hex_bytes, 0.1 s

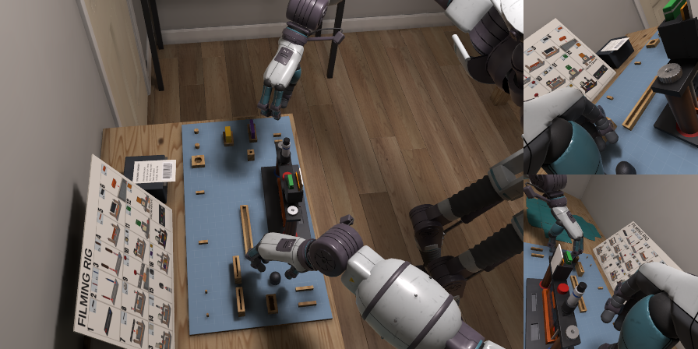R 56 929 931, -7 99 -9, -57 -11 -81, 28, tips 21 33 153, 34 82 154, 9 83 154. L 51 1090 554, -5 100 2, 92 5 -39, 45, tips 21 -25 153, 33 -91 155, 9 -91 154. Base. Camera 1167, 1 79 61, 100 -1 0

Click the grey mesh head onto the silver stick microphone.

74672284C7D281D71DC278008008008008008008008008008008008008008008009DD800800800800800800800800800800800800
